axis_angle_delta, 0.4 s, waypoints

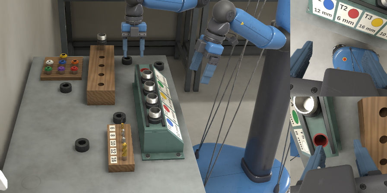R 547 -23 186, 3 19 -98, 99 -15 0, 55. L 381 269 243, 28 5 -96, 0 -100 -5, 94. Base. Camera 886 1424 947, -22 -81 -54, -97 24 4

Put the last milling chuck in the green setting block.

right position: 4.2 -13.8 -0.1; rotation: 0.94 -0.05 -0.34 1.8; gripper: 5.8
left position: 0.0 0.0 0.0
base: 0.0 0.0 0.0
